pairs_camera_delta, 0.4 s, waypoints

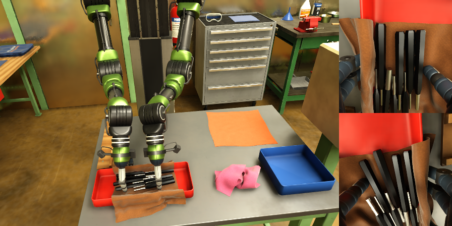R -157 233 915, 4 82 58, -1 -58 82, 79, tips 0 -49 146, 12 49 147, -12 46 147. L -41 226 920, 4 82 58, 10 57 -81, 81, tips 0 50 145, 12 -48 147, -12 -48 147. Base. Camera 1560, -4 -84 -54

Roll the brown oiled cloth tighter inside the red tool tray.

R: position x=+0 y=-10 z=-5 rotation rx=+0.0 ry=+0.3 rz=+0.0 grip=+7 thumb thumb_x=+0 thumb_y=-4 thumb_z=+0 index index_x=+0 index_y=+2 index_z=+0 middle middle_x=+0 middle_y=+4 middle_z=+0 | L: position x=-1 y=-12 z=-5 rotation rx=-1.3 ry=+0.2 rz=-0.3 grip=+10 thumb thumb_x=+0 thumb_y=+4 thumb_z=+1 index index_x=+0 index_y=-6 index_z=+0 middle middle_x=+0 middle_y=-4 middle_z=+0 | base forward=+0 left=+0 turn_left=+0.0
